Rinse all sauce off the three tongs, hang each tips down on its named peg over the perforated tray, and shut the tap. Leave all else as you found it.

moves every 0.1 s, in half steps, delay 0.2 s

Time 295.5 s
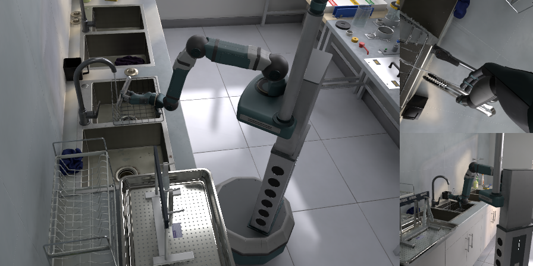C545 R430808616429509569431471433019t516529625i523562625m506563626e514723596

R500500492501498498500
R499498481504496495500
R499498473505496491500
R499500468505494491500
R498498470502494492500
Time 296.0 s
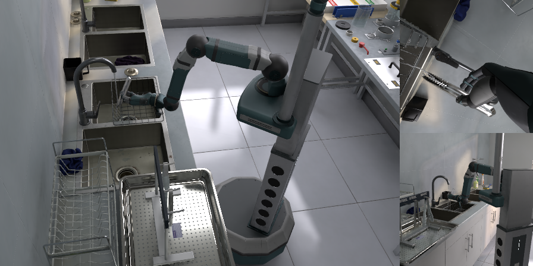C545 R430808613428510568432474432019t516529625i523562625m506563626e514722595

R498498477502496492500
R499500487
hold
hold
R501498498
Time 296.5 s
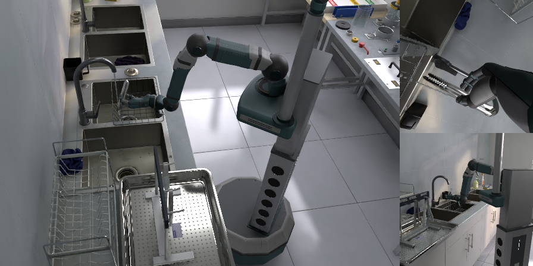C545 R430808608426513566433479429019t516529625i523562625m506563626e514718592

hold
hold
hold
hold
hold
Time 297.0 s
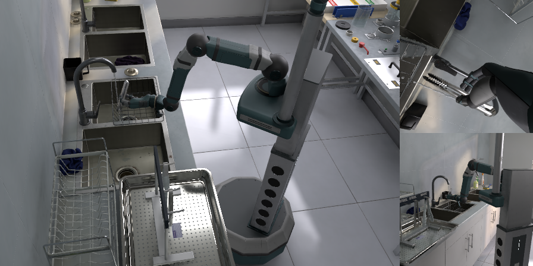C545 R430808607426513566433479429019t516529625i523562625m506563626e514718592

hold
hold
hold
hold
hold
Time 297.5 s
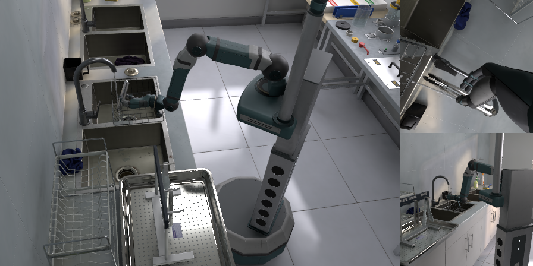C545 R430808607426513566433479429019t516529625i523562625m506563626e514718592

hold
R520494473501496496500
R543488444502490492500
R562480422503486488500
R573476413504484487500
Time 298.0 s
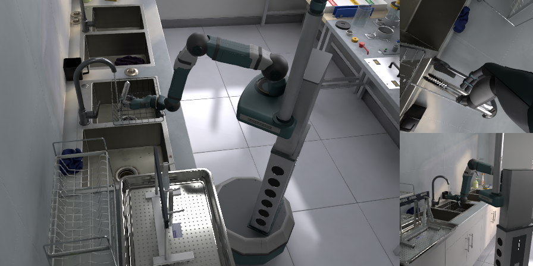C545 R433807603425514564434481427019t516529625i523562625m506563626e515717590

R582476411504482487500
R585478408504482487500
R579478404505480489500
R573478398504478493500
R562480391502474494500
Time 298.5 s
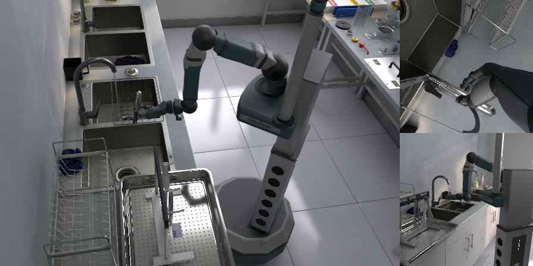C545 R453801579418522552445491417019t516529625i523562625m506563626e520701578

R551482388502474494500
R545484384501472496500
R546486382501472498500
R552486382501472498500
R558486385501472498500
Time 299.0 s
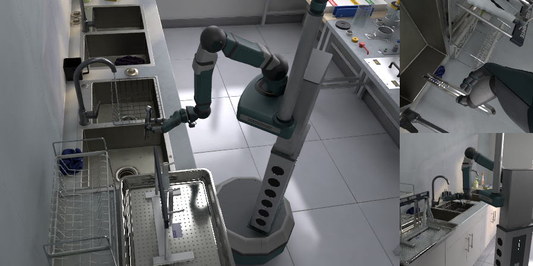C545 R468796548409525532466495406019t516529625i523562625m506563626e527692562

R565486389501472498500
R570486391500472500500
R575486397500470500500
R579486398502470499500
R578486400501470498500
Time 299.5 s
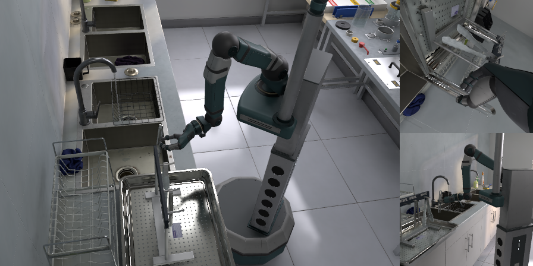C545 R485793518404526508491496400019t516529625i523562625m506563626e537688546

R578486400500472500500
R575490397500472500500
R572490394500472500500
R564492391500474500500
R554494391500476500500
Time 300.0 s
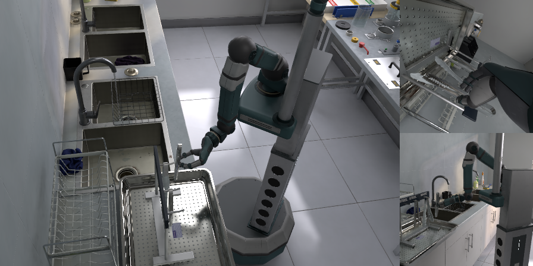C545 R505789490405527482517497402019t516529625i523562625m506563626e551684534

R538496390500480500500
R523498390498484499500
R517498390498486499500
R517498390500486500500
R519500391500488500500
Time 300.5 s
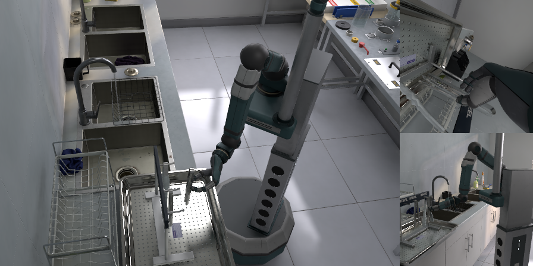C545 R515788460410527465535497406019t516529625i523562625m506563626e561685525

R522500394501488498500
R522500408501490498500
R520498429500492500500
R515498461
R508500488500498500500
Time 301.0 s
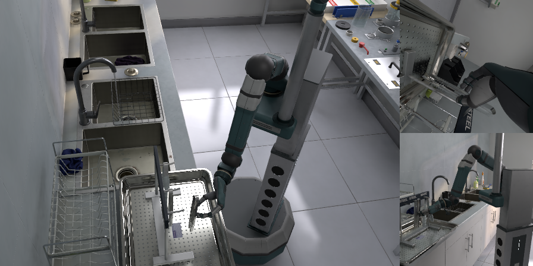C545 R520788433414527456545497411019t516529625i523562625m506563626e566691517

hold
hold
hold
hold
hold
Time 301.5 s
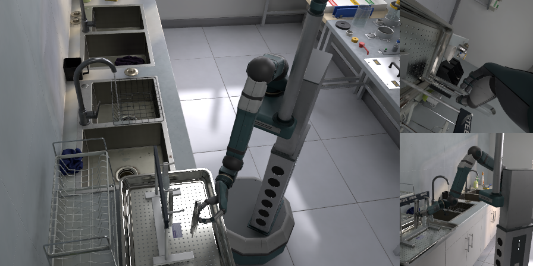C545 R521788430415527455546497411019t516529625i523562625m506563626e568692516

hold
hold
hold
hold
hold
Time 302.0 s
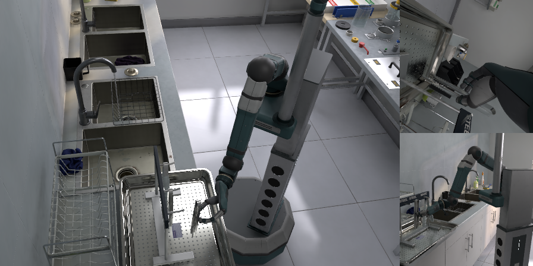C545 R521788430415527455546497411019t516529625i523562625m506563626e568692516

hold
hold
hold
R486498498500502500500
R473498494498504499500
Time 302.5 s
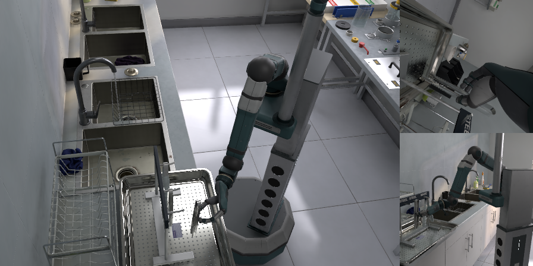C545 R521788430415527455546497411019t516529625i523562625m506563626e568692516

R467500493498504499500
R467500493500504500500
R471500494500504500500
R473500494500504500500
R471502494500504500500
